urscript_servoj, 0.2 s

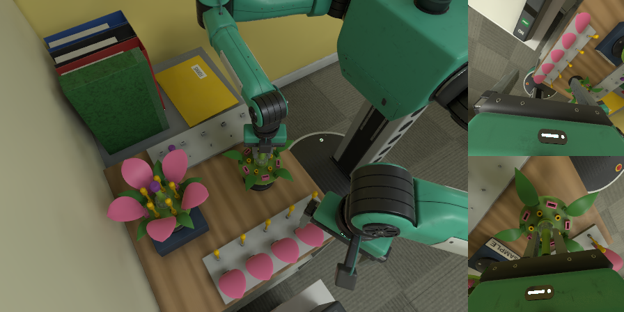R joints 93 20 -94 105 -89 86 -155, 512 3 951, 0 1 -100, -86 50 0, 29. L joints 122 52 -104 97 -70 99 -112, 575 319 1158, 0 0 -100, 42 -91 0, 110. Torso joints 609. Base. Camera 799 349 1716, -24 -43 -87, -87 50 -1
servoj([1.6176, 0.3422, -1.6441, 1.8249, -1.5473, 1.4959, -2.7034]) # right
rq_move(188) # right
servoj([2.1258, 0.9147, -1.8119, 1.6842, -1.2148, 1.7323, -1.9499]) # left
rq_move(0) # left
set_torso([0.609])
set_base([0.000, 0.000, 0.0000])

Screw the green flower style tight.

servoj([1.6150, 0.3392, -1.6435, 1.8201, -1.5463, 1.4999, -2.8069]) # right
set_base([0.000, 0.000, -0.0001])
